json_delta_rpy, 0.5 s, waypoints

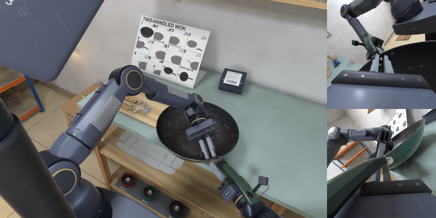R 418 -122 68, 45 90 2, 76 -36 -54, 7. L 439 -96 87, -70 -67 -25, -46 69 -57, 13. Base. Camera -63 -209 746, 63 39 -67, 52 -85 0

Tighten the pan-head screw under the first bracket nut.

{"right": {"position": {"x": 0.6, "y": 0.8, "z": -0.1}, "rotation": {"roll": 0.1, "pitch": -0.1, "yaw": 0.2}, "grip": 0.00}, "left": {"position": {"x": 3.8, "y": -2.4, "z": 0.0}, "rotation": {"roll": 43.2, "pitch": 29.0, "yaw": 31.6}, "grip": 0.09}}
